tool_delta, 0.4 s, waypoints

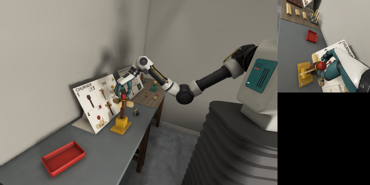R -59 326 716, 0 100 0, -89 0 -46, 35, tips 16 22 125, 24 72 126, 6 72 125, -10 41 60, -22 40 55. Base. Camera 563, 4 38 92, 99 -11 0

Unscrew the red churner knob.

R499501501500501601501t500500500i500500500r500500504l500500504 B500500500
